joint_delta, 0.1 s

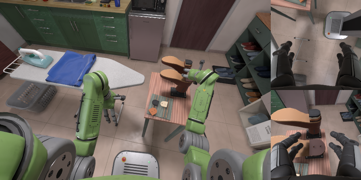R joints 15 -5 45 78 162 82 -120, 665 -329 243, 75 -11 -65, -14 -99 1, 80, tips 18 -48 146, 18 48 147, -18 47 146, -18 -47 146. L joints -3 -57 94 82 119 159 119, 362 151 226, 3 -13 -99, -100 -2 -3, 126, tips 18 74 147, 18 -74 147, -18 -74 147, -18 74 147. Torso joints 738. Base. Camera 104 6 813, 56 5 -83, 9 -100 0

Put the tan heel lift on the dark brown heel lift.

R472476525542488514503501t500500500i500500500m500500500r500500500 L500499500501500500500500 B500500500
